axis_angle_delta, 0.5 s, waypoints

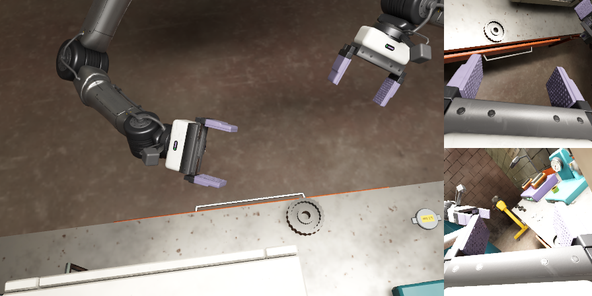R 555 -152 1172, 46 86 20, 80 -31 -52, 94. L 459 122 1200, 58 -50 -64, -37 -86 34, 94. Camera 840 -172 1827, -42 3 -91, 12 99 -2

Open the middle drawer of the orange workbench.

right position: 0.3 -0.9 -11.0; rotation: 0.57 0.54 -0.62 44.5
left position: 0.0 0.0 0.0
